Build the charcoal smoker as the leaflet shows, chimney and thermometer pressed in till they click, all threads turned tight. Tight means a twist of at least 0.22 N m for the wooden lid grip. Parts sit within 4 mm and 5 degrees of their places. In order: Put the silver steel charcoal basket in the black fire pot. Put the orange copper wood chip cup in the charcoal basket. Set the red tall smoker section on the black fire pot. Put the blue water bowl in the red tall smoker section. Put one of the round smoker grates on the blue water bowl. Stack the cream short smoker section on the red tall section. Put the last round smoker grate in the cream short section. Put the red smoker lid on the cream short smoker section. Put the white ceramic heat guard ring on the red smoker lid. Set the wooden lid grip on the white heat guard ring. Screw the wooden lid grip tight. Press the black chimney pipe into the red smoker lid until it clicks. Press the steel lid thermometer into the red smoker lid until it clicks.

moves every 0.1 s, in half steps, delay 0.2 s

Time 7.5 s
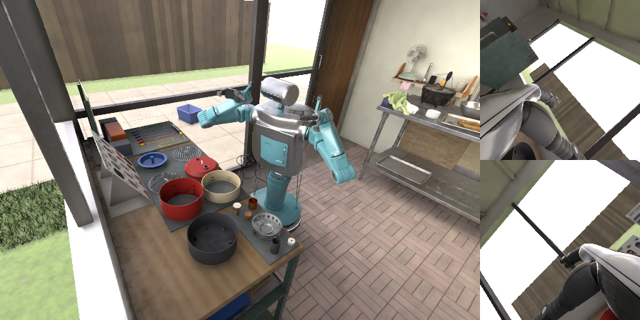C533 R496588526516486402404475488096t515488623i521606624m504606625e456645585 L560589475403484484483508598096t515512623i521394624m504394625e631659477

hold
R500496500e504504494 L500496500
R502486502e517514479 L502486502e484496501
R504476504e527514473 L504474504e474490505
R502464504e533508478 L504464504e475482511
R502454502e537498484 L502456504e481472515
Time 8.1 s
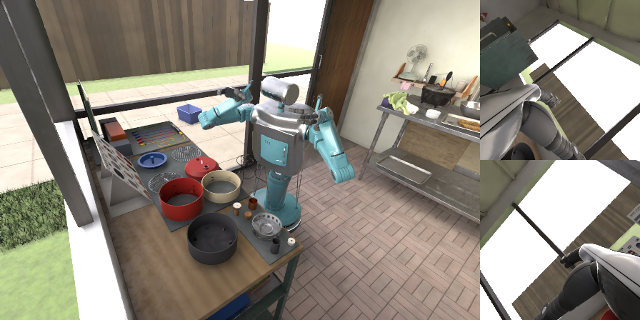C533 R497586526516486402404475488096t515488623i521606624m504606625e458646583 L561587475403484484483508598096t515512623i521394624m504394625e629659477

R502448502498500502500e539490484 L502448502498500500500e481464515
R502444502e539484482 L500444500e477460513
R500450500e535480488 L498450500e481462513
R500456500e530478496 L500456500e487466515
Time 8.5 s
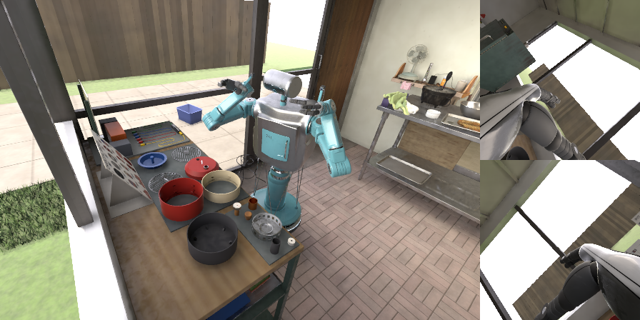C533 R497576527516486402404474488096t515488623i521606624m504606625e465646579 L561577476403483485483509598096t515512623i521394624m504394625e625653480

R500458500e526478499 L500458500e491468516
R500456500e528476499 L500456500e489466515
R500456500e528474499 L500456500e489464515
R500460500e526476501 L500460500e493468516
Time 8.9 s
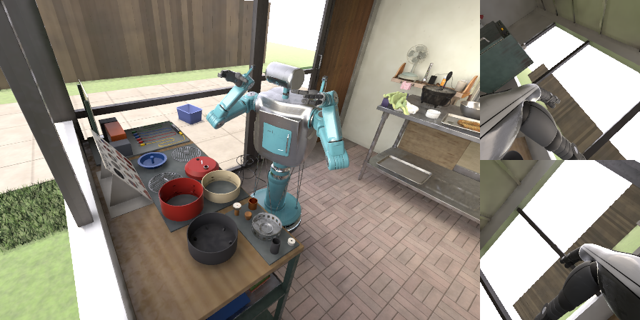C533 R497566527516485402404474488096t515488623i521606624m504606625e472641577 L561567476403483485483509598096t515512623i521394624m504394625e621645482

R500460498e526476499 L500460500e493468516
R498458498e528474499 L500458498e491466514
R498458500e528472497 L500456498e489464513
R500464500e526476499 L498462498e491468514
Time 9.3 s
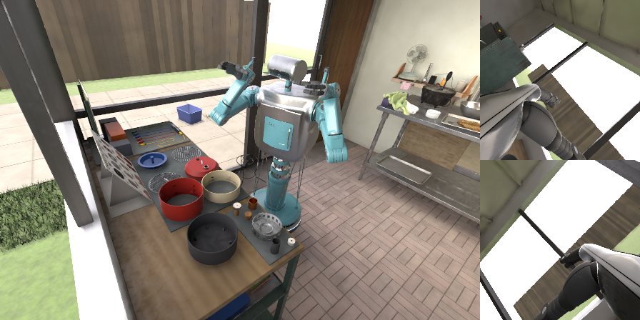C533 R497557527516485402404474488096t515488623i521606624m504606625e477636577 L561558476403483485483509598096t515512623i521394624m504394625e620637486

R500464498500500498500e526474499 L498464500e491470514
R498460498e528472497 L500462500e489468515
R498460498e530474498 L500462498e487468515
R500462498e532476498 L498462498502500500500e485468515
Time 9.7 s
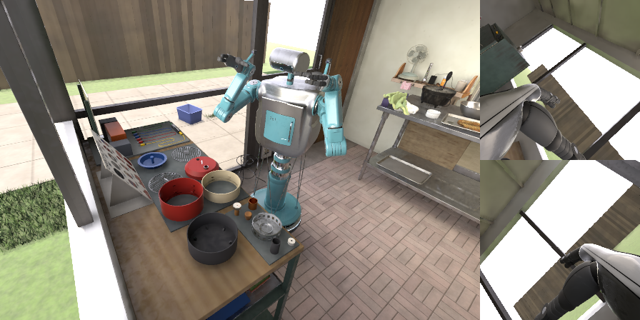C533 R497549526516485402404474488096t515488623i521606624m504606625e483630577 L561550476403483485483509598096t515512623i521394624m504394625e618630489

R498464498e536476496 L498462498e483468515
R498466498e540480494 L498466498e483472517
R498476498e540488496 L498476498e485482519
R498488498e540496492 L498488498e481492515
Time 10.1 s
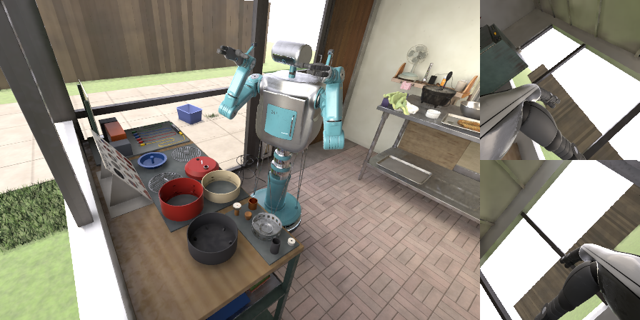C533 R497541526516485402404474488096t515488623i521606624m504606625e490625576 L561541475403483484483508598096t515512623i521394624m504394625e615623492

Re531502490 L498496498e484500509
R500500498 Le490500503
hold
hold
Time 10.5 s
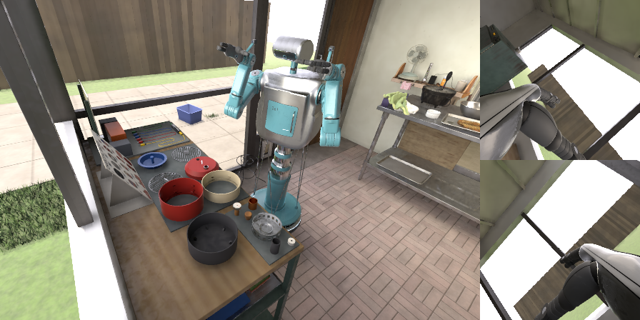C533 R496539526516486402404475488096t515488623i521606624m504606625e498624575 L560539475403484484483508598096t515512623i521394624m504394625e611622495

hold
R500512496510500495500t500502501i500498501m500498500e486486501 L490522491499498490500t500498501i500502501m500502500
R500524492520502491500t500507501i500493501m500492500e474476505 L479546481499496480500t500493501i500507501m500508500
R498530492525502489500t500511501i500489501m500488500e468472508 L469570474500494470500t500489501i500511501m500512500
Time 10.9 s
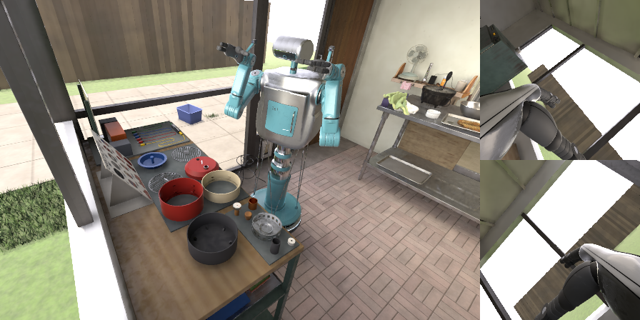C533 R496539526516486402404475488096t515488623i521606624m504606625e498624575 L560540475403484484483508598096t515512623i521394624m504394625e611621495

R498530492525502487500t500513500i500487500m500488500e470472508 L467584472498494464500t500487500i500513500m500512500
R496532494525502487500t500512500i500489500m500488500e472472509 L467594472498496462500t500488500i500511500m500512500
R496532494525504487500t500512500i500489500m500488500e472472509 L469598472498498460500t500496500i500502500m500502500
R494532496523506487500t500514500i500488500m500488500e474470509 L473602475498498460500t500482500i500511500m500508500
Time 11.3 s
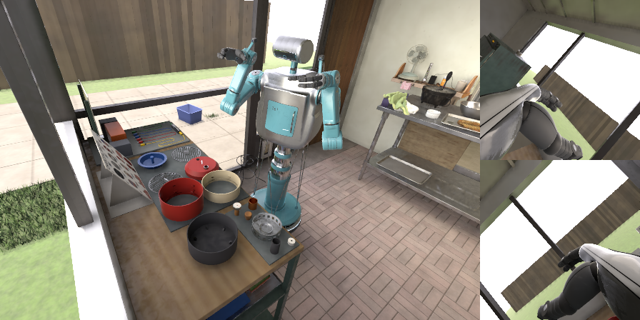C533 R496546524514502401402486486075t515502624i521591625m504593625e492619576 L554556469402506480481514597075t515498624i521409625m504407625e615626496

R492532498523506487500t500513500i500489500m500488500e476472509 L479604479498498460500t500497500i500503500m500504500
R494530498523504487500t500511500i500488500m500488500e465466518 L483606483498500460500t500487500i500507500m500505500
R494530498523504487500t500509500i500489500m500488500e427430552 L487606485500502460500t500505500i500498500m500501500
R490532499525508487500t500508500i500494500m500495500e410418571 L491608487500504462500m500499500
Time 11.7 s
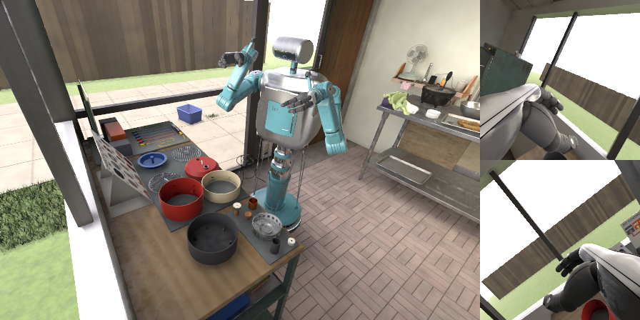C533 R495553523511517402401497489045t515517624i521577626m504577625e487614578 L549579464408534479485520597057t515487625i521416626m504415625e623633498

R484534503523510485500t500502500i500496500m500496500e430422566 L495610490500504462500m500499500
R486534503523508485500i500499500m500499500e453432556 L500610492500504462500
R488532503523508487500t500505499i500494499m500496499e468438546 L506608496500506462500
R486532505523510487500t500502500i500499500m500499500e478448537 L508608500502506462500
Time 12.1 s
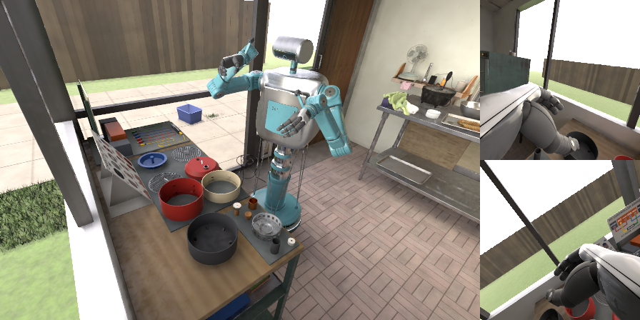C533 R492561523507531405400509495029t515524624i521568626m504569625e472599590 L547603462421558481494524597061t515491625i521415626m504415625e630637501

R484532507523510487500t500505499i500497499m500498499e484452533 L512608503502506462500
R484532507523510485500t500499500i500502500m500501500e488456529 L518608505502508462500
R484532507521512487500e493462524 L522608507502510464500
R484530509521512487500e495464522 L525606511504510464500
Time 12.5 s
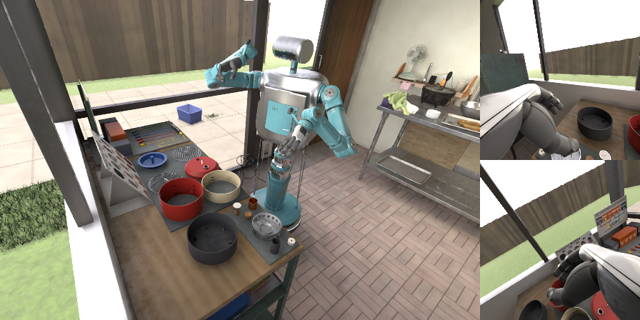C533 R489569524504546411402518505023t515528624i521565625m504566625e467588598 L550627462439578484505523597061t515491625i521415626m504415625e638640504

R482530509521512487500e495468518 L529606514504510464500
R479530511521514487500e499472516 L533604518504512464500
R481530511521514489500e501470514 L537602520504512464500
R481530513521514489500e501472514 L543600522506512464500
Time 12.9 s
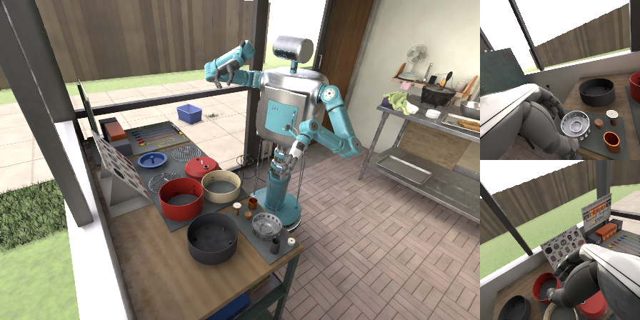C533 R485576526501558419405526517026t515526624i521567625m504567625e466580603 L557650465460591490518519597061t515491625i521415626m504415625e645642507

R479528513519514489500e501474514 L547596524506514466500
R481526513516514491500e504478508 L547590526506514468500
R485522511514512493500e501482510 L545582526506514470500
R492514508510506497500 L539566522505510476500
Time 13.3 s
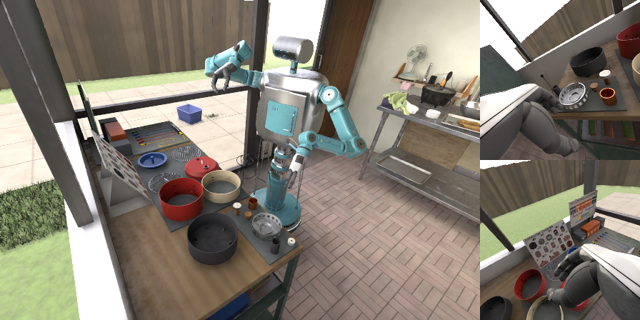C533 R481582529498569427410530531026t515526624i521567625m504567625e466575606 L567672470484599496531509595061t515491625i521415626m504415625e652643510

R496502502504502498500 L531548518505508482500
L515524511503504490500
L506508504
R500500500 L500500500
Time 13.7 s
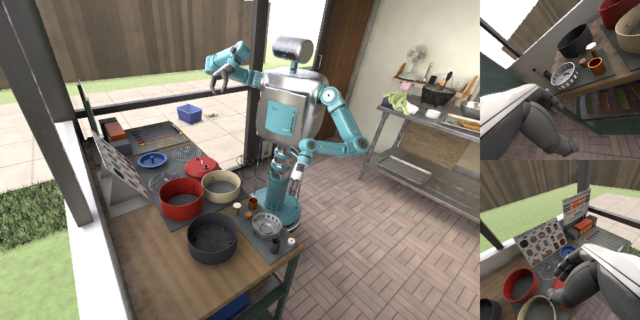C533 R479585531497573432412531536026t515526624i521567625m504567625e466572607 L575684474499600500538500592061t515491625i521415626m504415625e657643512

hold
hold
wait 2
B506499501
B517497504
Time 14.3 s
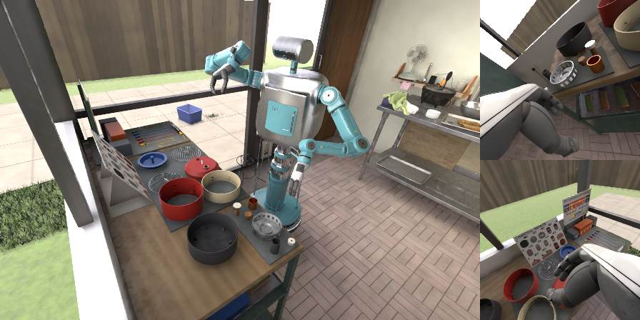C533 R479585531497573432412531536026t515526624i521567625m504567625e466572607 L575685474500600500538500592061t515491625i521415626m504415625e657643512

B530495507
B541493509
B550491511
B556490513
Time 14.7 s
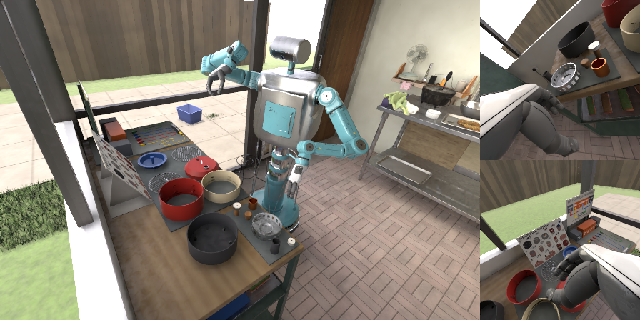C533 R474585523498573432411531535026t515526624i521567625m504567625e461572601 L571685468500600500537500593061t515491625i521415626m504415625e653643508

B560489514
B562489514
B562490514
B558491514
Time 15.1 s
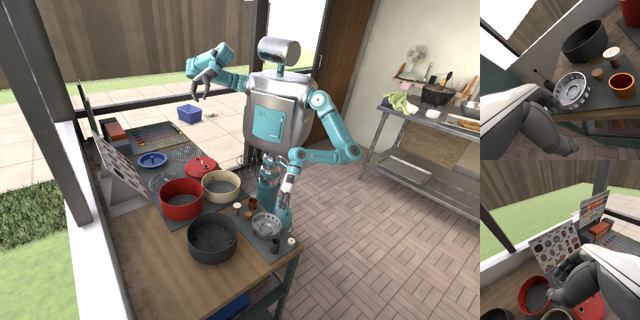C533 R461585504501573432410531532026t515526624i521567625m504567625e444572579 L559685452500600500534500594061t515491625i521415626m504415625e639643494

B552491512
B544492510
B534494508
B522496505
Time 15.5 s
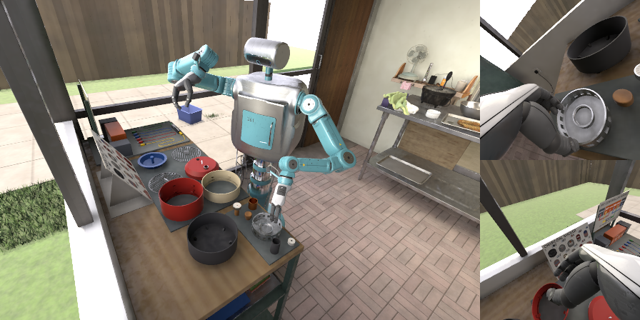C533 R445585478504573432409531528026t515526624i521567625m504567625e426572555 L546685431500600500529500596061t515491625i521415626m504415625e625643478

B510498502
hold
hold
hold
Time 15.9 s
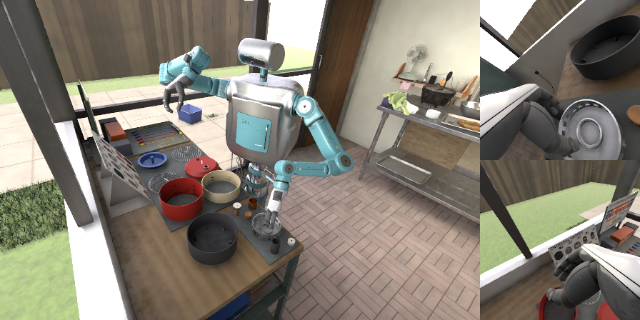C533 R440585470505573432409531527026t515526624i521567625m504567625e419572545 L542685424500600500528500596061t515491625i521415626m504415625e619643471

hold
hold
hold
L494518508
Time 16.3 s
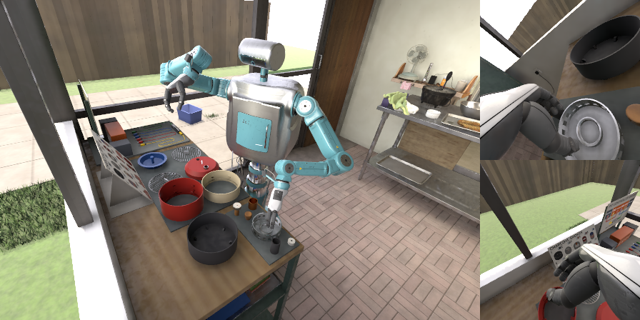C533 R441585471505573432409531526026t515526624i521567625m504567625e419572545 L542685425500600500528500596061t515491625i521415626m504415625e619643471

L485538513
L483548515
L487546511
L494542508
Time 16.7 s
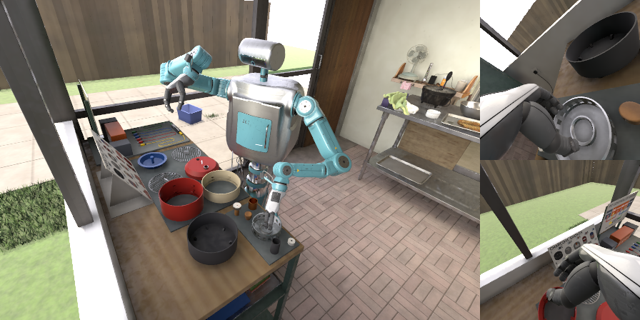C533 R441585470505573432409531527026t515526624i521567625m504567625e419572545 L540690427500600500528500596061t515491625i521415626m504415625e618645472

L498540502
L500538500
L500534500
L500520500
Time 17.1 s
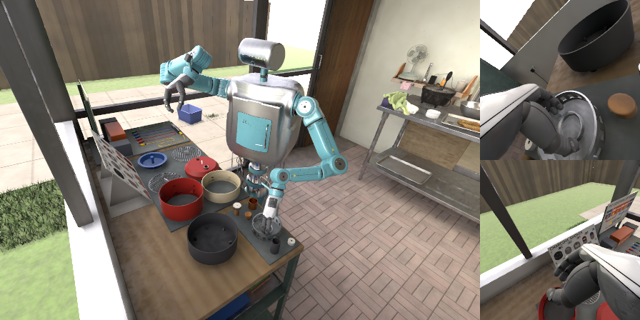C533 R441585470505573432409531527026t515526624i521567625m504567625e419572545 L539699428500600500528500596061t515491625i521415626m504415625e616649475

hold
L500506498
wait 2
Lt500495500i500505500m500505500
Lt500489500i500510500m500511500
Lt500488500i500511500m500511500
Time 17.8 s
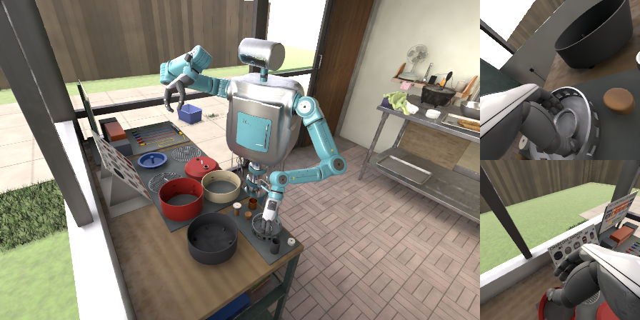C533 R441585471505573432409531526026t515526624i521567625m504567625e419572545 L539702428500600499528501596061t515492625i521415626m504416625e615650476

Lt500489500i500499500m500499500
Lt501491499i500505499m500502499
Lt501482497i499512498m500506498
Lt502474495i499519496m500511497
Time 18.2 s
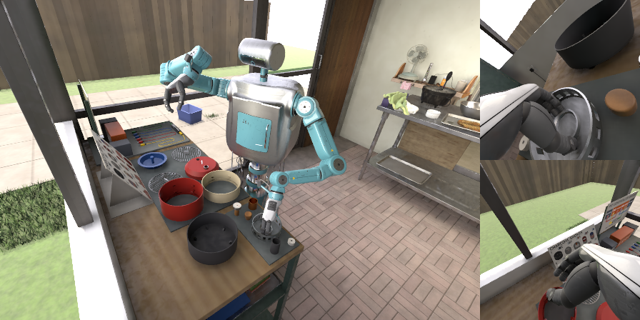C533 R441585471505573432409531527026t515526624i521567625m504567625e419573545 L539702427500600500528501596052t515489625i521421626m504422626e615650476

Lm500510498
L502494502t502473495i500519497m500511498
L500474502500502500500
L496448498500504500500
L488422493498508500500
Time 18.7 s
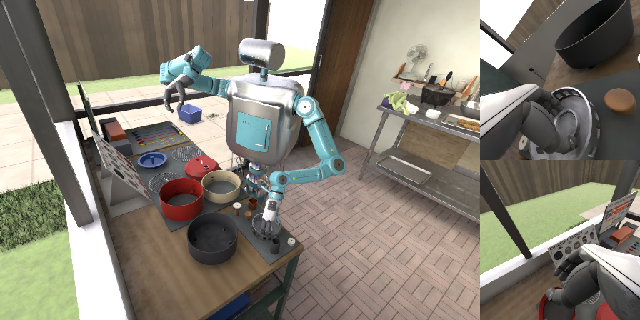C533 R441585470505573432409531527026t515526624i521567625m504567625e419573545 L539702428500600500528500596050t515487624i521422625m504422625e616650476

L479408489498510500500e490472463
L463404484500512500500e474474457
L447412477500514500500e452480455
L433422472500514500500
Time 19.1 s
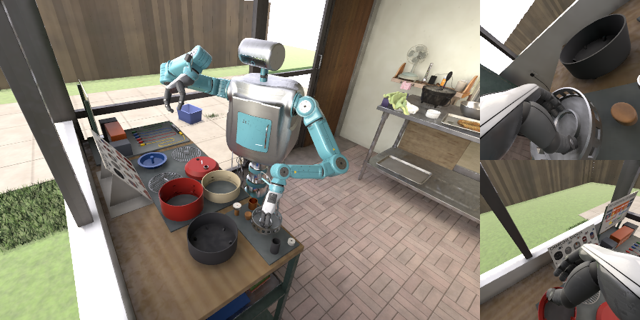C533 R441585470505573432409531527026t515526624i521567625m504567625e419572545 L537688427500600500533500594050t515488625i522422626m504423625e615646471

L426436466500514500500
L418450462500514500500
L412466459500514500500
L408480459500512500500
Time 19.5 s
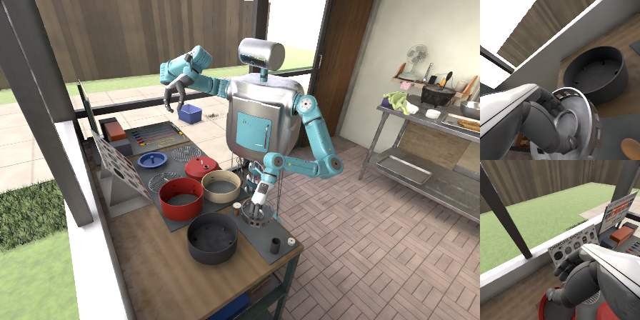C533 R441585470505573432409531527026t515526624i521567625m504567625e419572545 L524672421500600500542500591050t515488625i522422626m504423625e603643462

L406494461500512502500
L406508459498514502500
L414520461498514502500
L426528466498512502500
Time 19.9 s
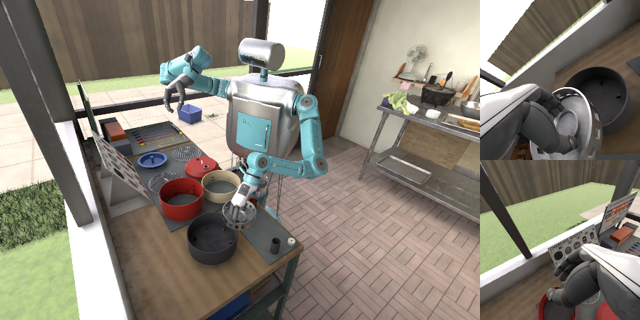C533 R441585470505573432409531527026t515526624i521567625m504567625e419572545 L507668413501600501550499587050t515488625i522422626m504423625e583639457

L441532475498508502500
L461534482498506502500
L478526491498504502500
L492514496
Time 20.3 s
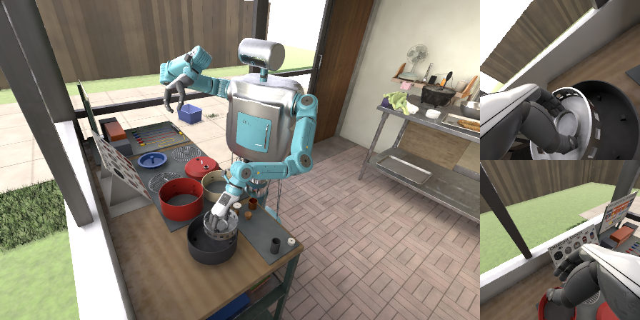C533 R441585470505573432409531527026t515526624i521567625m504567625e419572545 L489674405500600501558499582050t515488625i522422626m504423625e567635457

hold
L502496500500500500500
hold
L498498502
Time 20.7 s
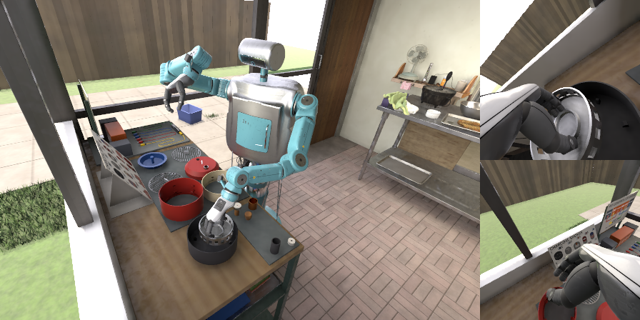C533 R441585470505573432409531526026t515526624i521567625m504567625e419573545 L486678404500600500559500580050t515488625i522422626m504423625e564635458

L485512511498500498500
L475526521
L479540517500500498500
L490546507
